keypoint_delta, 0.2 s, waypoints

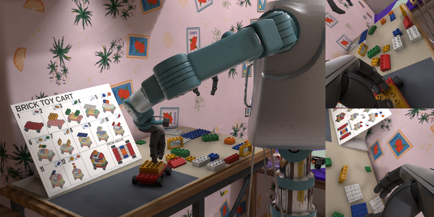R 160 378 1850, 0 100 0, -100 0 2, 42, tips 15 18 124, 24 75 125, 6 75 125. L -31 499 1435, 0 100 0, -30 0 -95, 18, tips 15 -29 124, 24 -60 125, 6 -64 125. Base. Camera 585, -1 23 97, 100 2 0

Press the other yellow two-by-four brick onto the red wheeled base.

R500500500505500500496500500t500499500i500500500m500500500 L500500501501500504497501490t500496500i500505500m500504500 B500500500
